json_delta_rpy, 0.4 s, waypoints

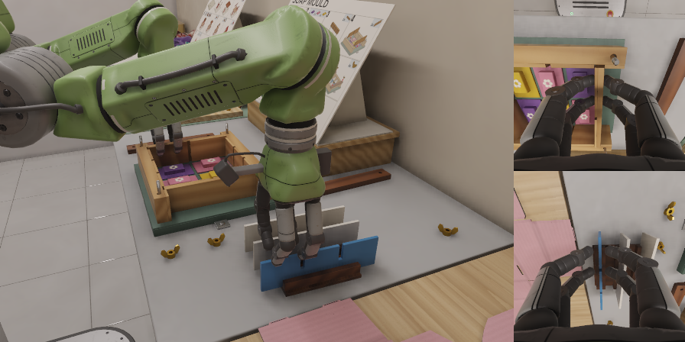R 451 -366 76, -1 0 -100, 6 100 0, 16, tips 19 -16 146, 18 16 146, -18 16 146, -18 -16 146. L 373 60 64, 0 0 -100, 1 100 0, 5, tips 19 10 146, 18 -11 146, -18 -11 146, -18 10 146. Base. Camera 256 -749 407, 33 83 -45, 93 -38 -1

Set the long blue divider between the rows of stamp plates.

{"right": {"position": {"x": 0.3, "y": 0.4, "z": -23.7}, "grip": 0.11, "thumb": {"thumb_x": 0.0, "thumb_y": 0.6, "thumb_z": 0.6}, "index": {"index_x": 0.0, "index_y": -0.2, "index_z": 0.9}, "middle": {"middle_x": 0.0, "middle_y": -0.6, "middle_z": 0.9}, "ring": {"ring_x": 0.0, "ring_y": 0.4, "ring_z": 0.9}}, "left": {"position": {"x": 0.2, "y": 0.0, "z": -5.0}, "rotation": {"roll": -0.1, "pitch": -0.6, "yaw": 0.0}, "grip": 0.00, "thumb": {"thumb_x": 0.0, "thumb_y": -24.1, "thumb_z": -14.0}, "index": {"index_x": 0.0, "index_y": 36.9, "index_z": -23.8}, "middle": {"middle_x": 0.0, "middle_y": 37.8, "middle_z": -25.0}, "ring": {"ring_x": 0.0, "ring_y": -35.6, "ring_z": -24.6}}, "base": {"forward": -0.1, "left": 0.1, "turn_left": 0.0}}
